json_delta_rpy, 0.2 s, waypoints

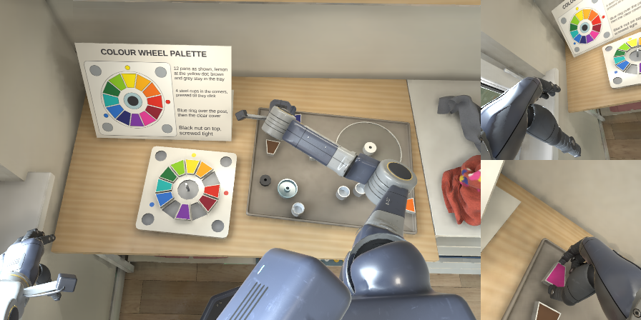R 606 -253 788, 0 0 -100, 86 -50 0, 25, tips 15 18 124, 15 73 126, 6 43 67, -10 40 59, -21 40 53. L 316 353 1052, 0 0 -100, -100 0 0, 96, tips 15 12 123, 21 -106 124, 4 -106 125, -13 -107 122, -28 -104 102. Base. Camera 70 39 1847, 39 -13 -91, -33 -95 0

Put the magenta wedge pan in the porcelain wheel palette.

{"right": {"position": {"x": 0.5, "y": 0.1, "z": 19.2}, "grip": 0.11, "thumb": {"thumb_x": 1.0, "thumb_y": 15.5, "thumb_z": -2.9}, "index": {"index_x": 1.6, "index_y": -14.0, "index_z": -2.7}, "middle": {"middle_x": 0.0, "middle_y": 0.0, "middle_z": -2.5}, "ring": {"ring_x": 0.0, "ring_y": 0.7, "ring_z": -1.5}, "little": {"little_x": 0.1, "little_y": 0.9, "little_z": -1.6}}, "left": {"position": {"x": -0.1, "y": -0.2, "z": 0.1}, "rotation": {"roll": 0.0, "pitch": -0.1, "yaw": 0.0}}}
